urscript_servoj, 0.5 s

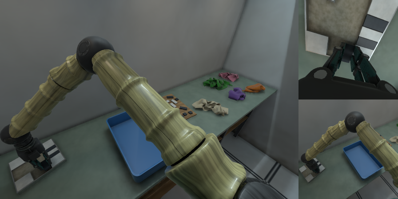R joints 114 -5 47 87 -56 -50 56, 708 205 52, 0 0 -100, 26 -97 0, 25. Torso joints 663. Base. Camera 122 -50 706, 66 -46 -60, -57 -82 0
servoj([1.9815, -0.0910, 0.8152, 1.5249, -0.9813, -0.8780, 0.9738])
rq_move(197)
set_torso([0.663])
set_base([0.000, 0.000, 0.0000])

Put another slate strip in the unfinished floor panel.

servoj([1.9792, -0.0915, 0.8106, 1.5259, -0.9832, -0.8727, 0.9737])
rq_move(210)
set_base([0.000, 0.000, 0.0001])
